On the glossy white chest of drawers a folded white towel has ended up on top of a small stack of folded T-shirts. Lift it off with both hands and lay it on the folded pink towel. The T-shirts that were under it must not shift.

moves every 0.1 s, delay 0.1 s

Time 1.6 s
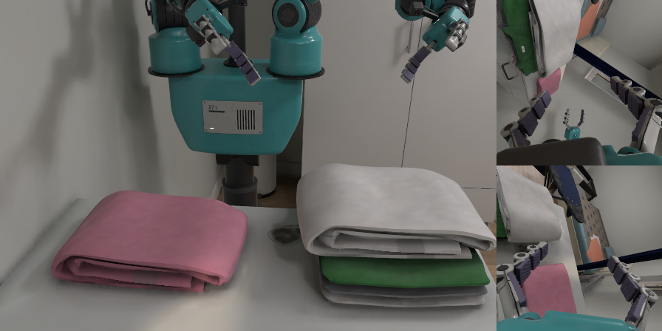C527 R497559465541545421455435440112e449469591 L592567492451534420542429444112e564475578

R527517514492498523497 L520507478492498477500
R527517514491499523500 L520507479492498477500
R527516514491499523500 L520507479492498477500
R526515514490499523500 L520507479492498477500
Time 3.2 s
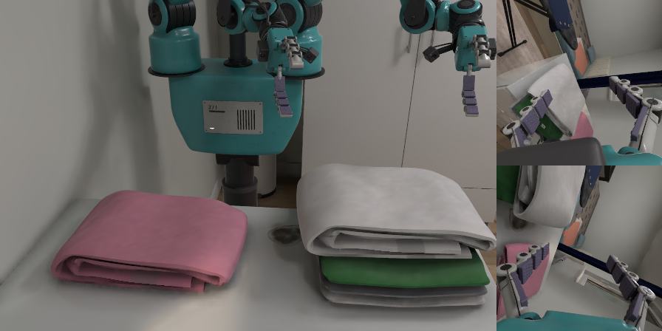C527 R521574476513538408512408464109e471476578 L610575472480537409486407465109e569479570

R499498502 L499497502
R498497503 L498496503
hold
hold
R499498501
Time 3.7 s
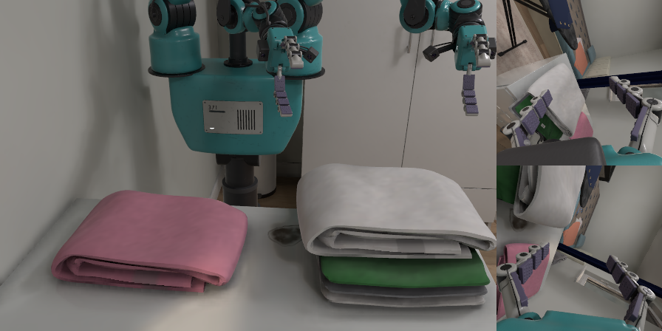C527 R521574476513538408512408464109e471476579 L610574473480538409486408465109e569479570

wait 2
R499499501 L499499501
R499503502e502506499 L499502501e501506499
R499509502e502512499 L499509501e501512499
R499517501e501520499 L499516501e501520499
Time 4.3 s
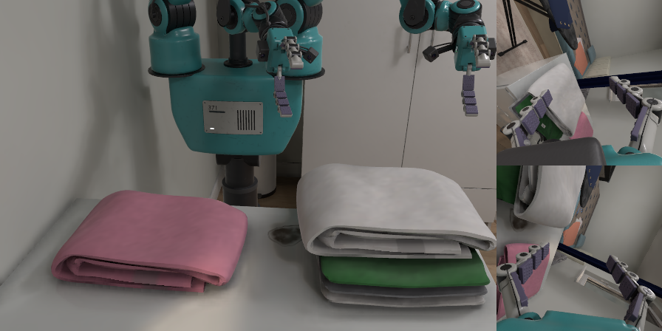C527 R521575476513538408512408464109e471476579 L610575473480538409486408465109e569479570

R499524501e502526498 L499523501e502526499
R499530501e505531496 L499529501e504530497
R499532501e506532495 L499532501e505532496
R499529501e504530496 L499530501e504530497
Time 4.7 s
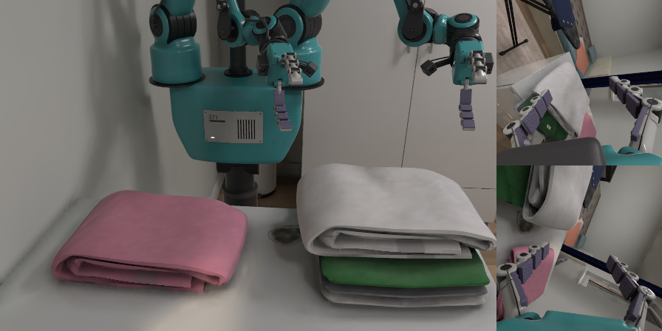C527 R521584476513538408512408464109e471484578 L610584473480537409486407465109e569487570

R499527501e503528497 L499527502e503528498
R499524502e502526499 L499523502e501526499
R499524502e502527499 L499523502e501526499
R499523502e500527501 L499523501e500526500
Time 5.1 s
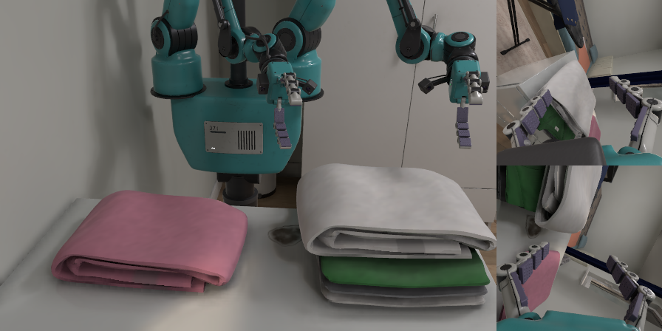C527 R521593476513537408512407464109e472493577 L610593473480537409486407465109e570496569

R499524501e501527500 L499524501e500527500
R499524501e501527499 L499524501e500527499
R499524501e501527499 L499524501e500527500
R499524501e501527500 L499523501e500527500
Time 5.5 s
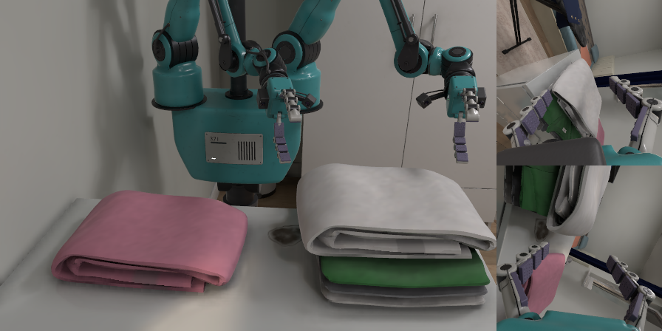C527 R521602476513538408512408464109e472502577 L610602473480537409486407465109e570505569

R499525501e502528499 L499525501e501528499
R499526501e502529499 L499525502e501528499
R499526501e502529499 L499526502e501529499
R499524501e500528501 L499524501e499528501
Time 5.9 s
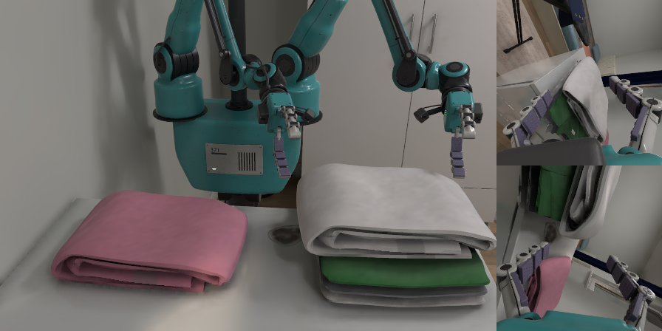C527 R521611476513538408512408464109e472511577 L610611473480537409486407465109e570514569

R499519502e497525504 L499519501e496525502
R499512502e498518503 L499512501e497518502
Re500510501 Le499509501
hold
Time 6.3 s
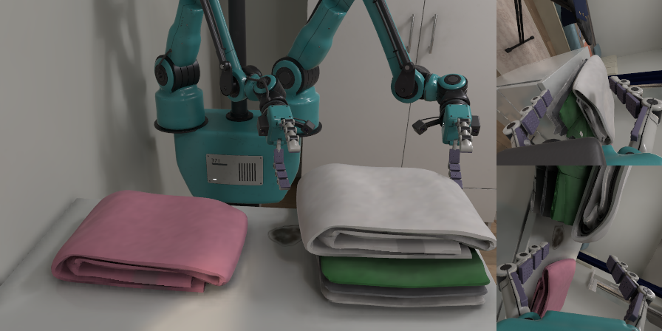C527 R521618476513538408512408464109e471519579 L610618473480538409486408465109e569522570

hold
R503503492497501500497 L497502493497500500497
R505505482494501500500 L494503483495500500500
R508505468491501499500 L490504469491500501500
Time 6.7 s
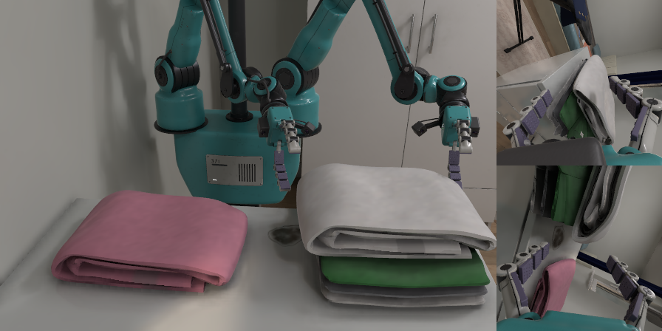C527 R521618475513536408512407465109e471520578 L610618472480536409486407466108e569523570

R509504458490500499500 L487503458490500502500
R507501454490500498500 L486501454490500502500
R505500455492500499500 L488499456492500502500
R503498462495500499500 L490498463
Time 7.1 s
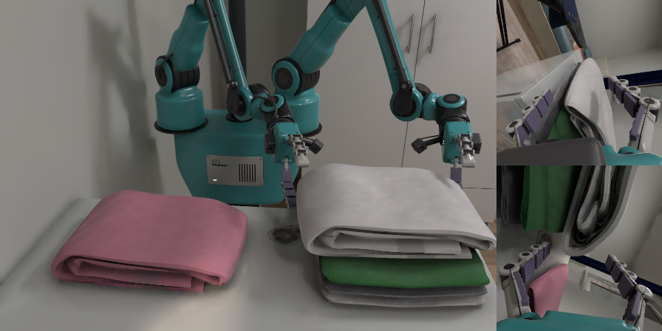C527 R525620461513526404511404475106e478527568 L606620458480526406487404476106e573529561

R502498471497500500486 L493497472497500500486
R500498484 L496497483
R499498494499500500460 L498497493499499500460
R499498500500500500460 L500498500499499500460
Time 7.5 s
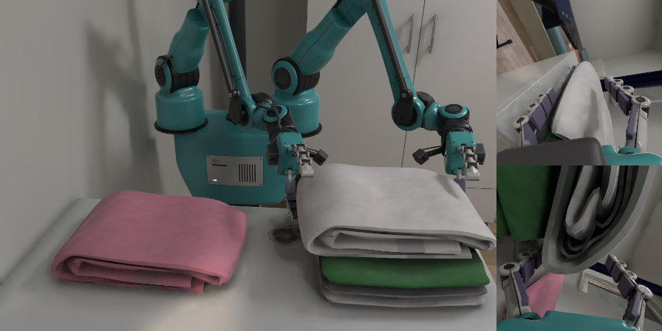C527 R525620451513523403510403479103e479532562 L605620448480523405488403479087e573532555

R498498502500500499460 L500499503500500500460
R499500502500500500490 L500499503500500500490
R499500501500500500490 L500498502500500500490
R499499501500500500490 L500498502500500500490
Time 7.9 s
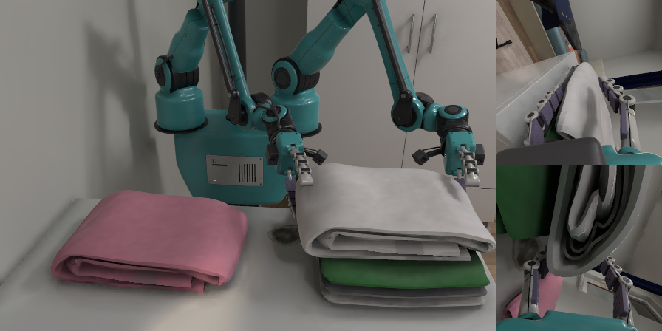C527 R525620451513522403510403479076e479532562 L605620449480522405488403480077e573532555

hold
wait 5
R498490499 L500488499
R498478497501500500500 L499477497501500500500
R498461493 L499459493
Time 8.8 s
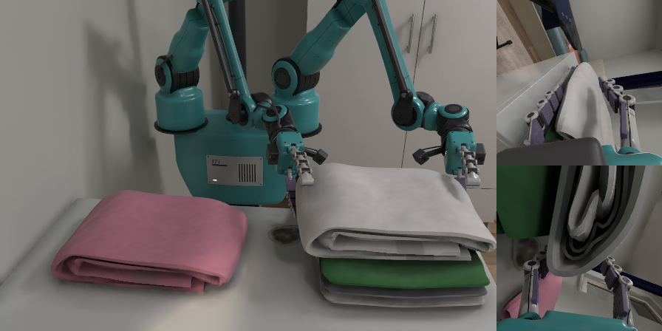C527 R525619451513522403511403479075e479531562 L605619448480523405488403479077e573532555

R496446491501500499500 L497445491501500500500
R493437488501500499500 L494436488
R488433488501501499500 L489434488500500500500
R476438489 L476439488500501501500
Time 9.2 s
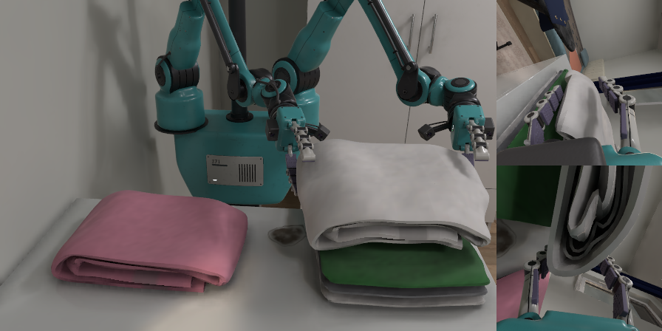C527 R525602447513525404511404476075e472524570 L604602444480526405487404476077e564524562

R461447492500501500500 L462447490500501501500
R447460496500502500500 L447460492
R437472499 L438472495500502500500
R433483502500503499500 L433483497
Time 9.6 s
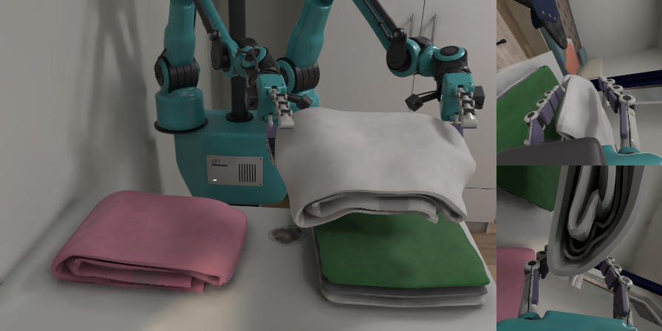C527 R512586444513527405511404474075e461517581 L591586440480527406487404475077e552517571

R431491503 L432491499
R430495504 L431495500500502501500
R429497504500503500500 L430498500500503501500
R429497505499504500500 L429498500
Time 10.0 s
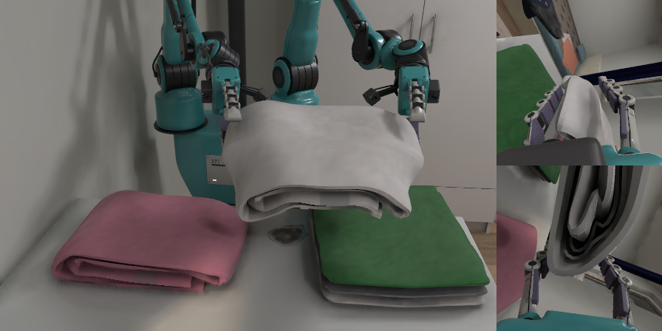C527 R490583445512528405510404474074e452513588 L569583439479528406486404475076e543514578

R429498505499504500500 L430498501500503501500
R431498505499504500500 L432498501500503501500
R433498504500504499500 L433498501
R434497504 L435499501500503501500
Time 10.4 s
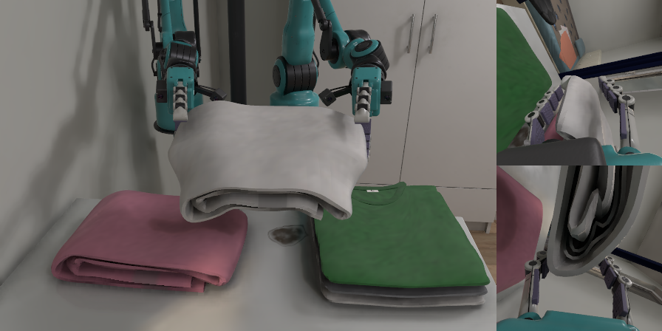C527 R467583446510527404510404474074e447512593 L546583439477528407486404475076e537512583

R435497504500504499500 L436499501
R434498504499504500490 L435499501499503500500
R432498504 L433499501
R430500505499503500500 L431501502499503501490
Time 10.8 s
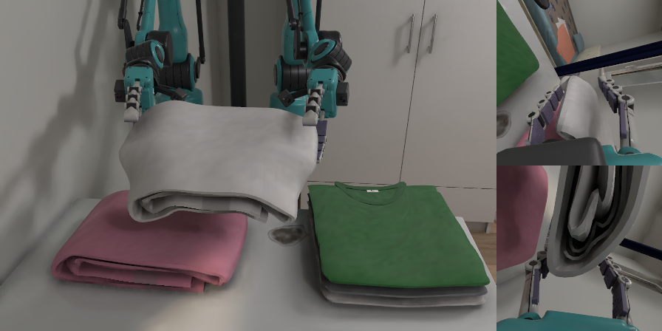C527 R446583447508528404509404473073e445512595 L525583438475528407485404475075e534512585

R430504507 L431505503
R434515510499504500500 L435515506499503501500
R442526513498504500500 L443527509
R459541517497503500500 L461542514498502501500
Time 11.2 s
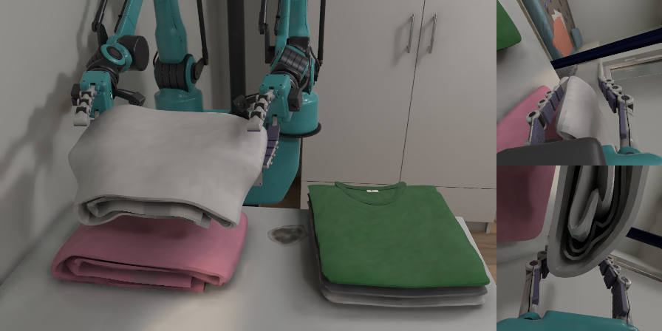C527 R424587449506527404509404473073e442512593 L502587439474527407485404476074e532512582

R477550519 L478551518498502501500
R491550518497502500500 L493551518498502501500
R498545515498501500500 L500546515499501501500
R500536510 L502537511499501501500
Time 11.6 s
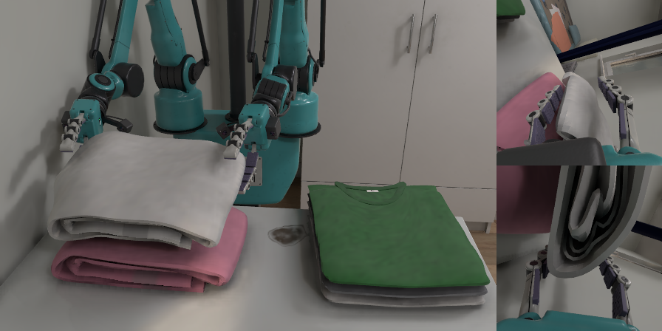C527 R416603454504523403508403477072e436516581 L494603443472523407486403480074e527516569

R501527508 L502528509
R501517505 L502517506
R501508503500500500500 L502509504
L502503502
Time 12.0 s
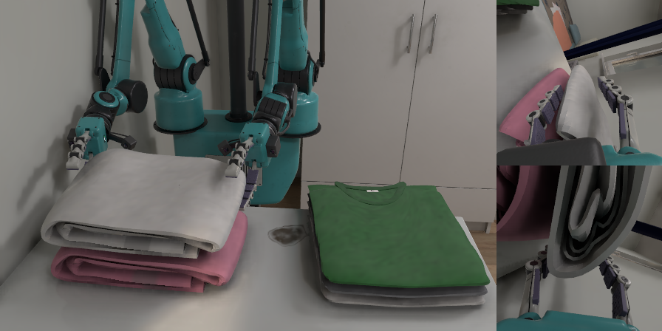C527 R416611457504522403508403478072e432520570 L494612446472522407486403481074e525520558

R500500500
hold
hold
R500498500500500500515 L502499501500501500514
R500497500
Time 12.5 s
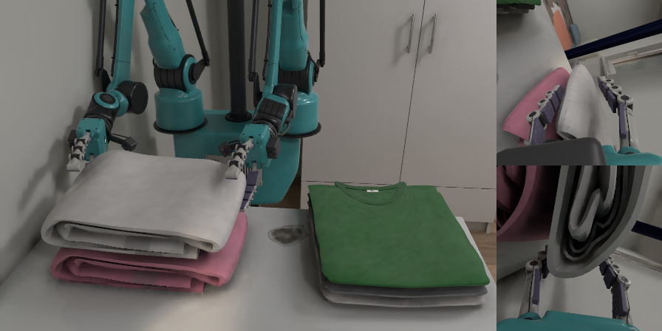C527 R416612457504522403508403478072e431521569 L494612446472522407486403481074e524521557

L502498500
R501496500 L502497500500500500500
R497497501500502500500 L506498500500497500500
R492497502500505500500 L511498500500494500500
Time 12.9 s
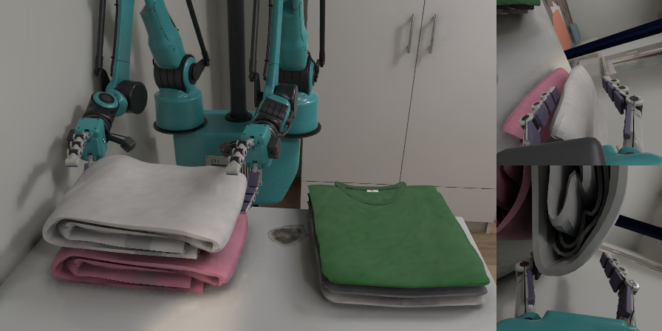C527 R415612457504522403508403478088e431520570 L495612446471522407486403481088e525520557

R487498503500508500500 L516499500500492500500
R485496504500509500505 L518496500500491500505
R487488508501509500500 L517488504501491500500
R490477512502507500515 L514477509502493500510
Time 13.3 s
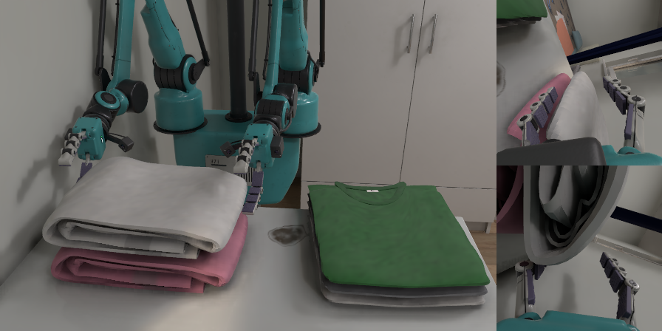C527 R412611457497523403506403477088e432520570 L499612445478522405488403480093e524520558

R496463518504504500500 L510462516504495499500
R500452523505502500511 L507452522506498499510
R502446525506501500500 L505446525506499499500
R503447525506501499506 L504447525506500499505
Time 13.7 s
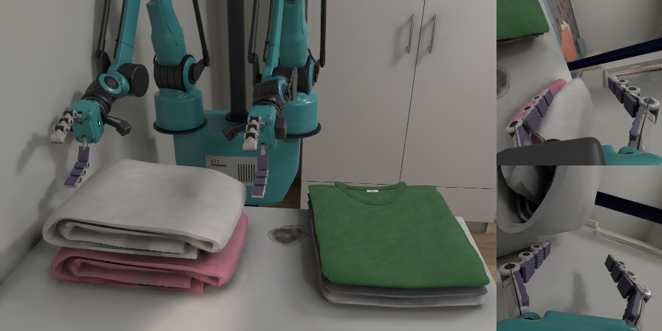C527 R409602461491527404505404473110e437514586 L502602449485527405488404475111e528514575

R503455520505500500500 L503455521505500499500
R503466515504500500500 L502466515
R502479509 L501479509
L500489504500500500500
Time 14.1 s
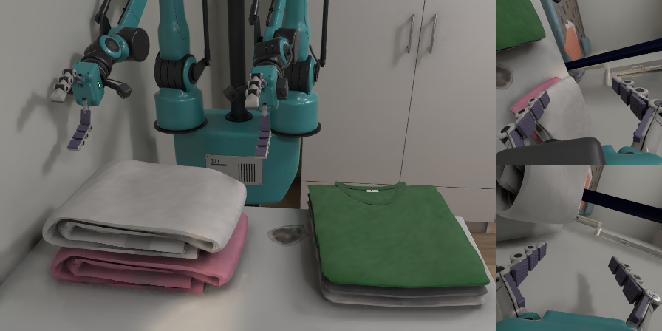C527 R410586469491534406504406466116e446511610 L503587456485534407487406468116e534511600

hold
hold
hold
hold
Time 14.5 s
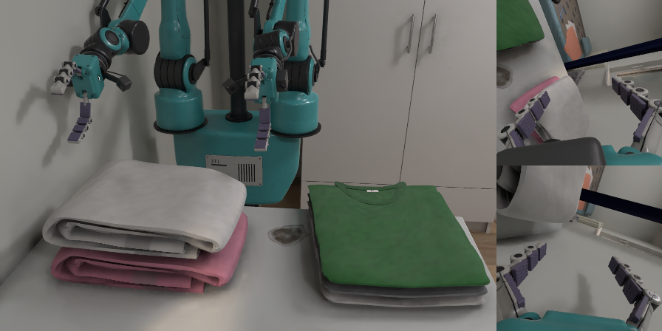C527 R410584469491534407504406465116e447511613 L503584457485534407487406467116e535511603

hold
L501499501
R501498501
L502499500
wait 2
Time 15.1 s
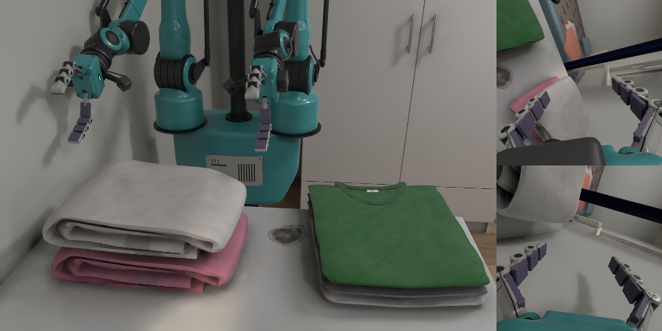C527 R410584470491534406504406465116e447511613 L504585457485534407487406468116e535511603

hold
hold
hold
hold
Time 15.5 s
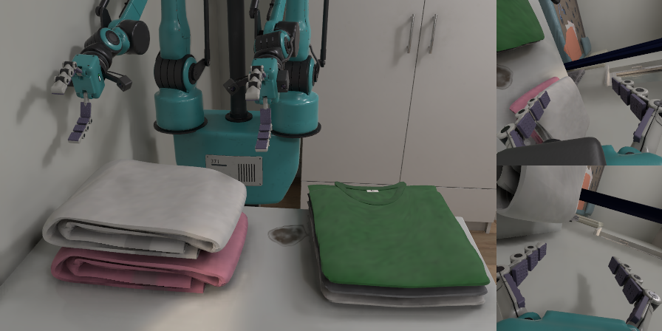C527 R410584470491534406504406465116e447511613 L504585457485534407487406468116e535511603

hold
hold
hold
hold
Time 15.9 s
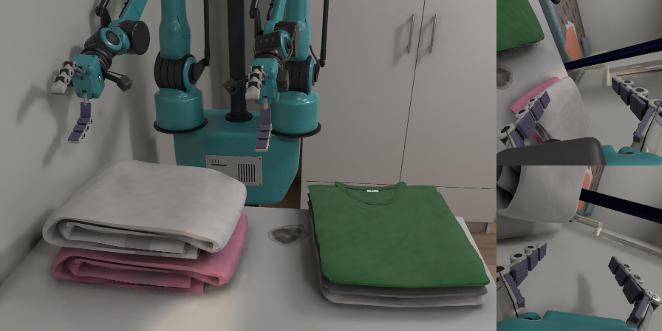C527 R410584470491534406504406465116e447511613 L504585457485534407487406468116e535511603

done
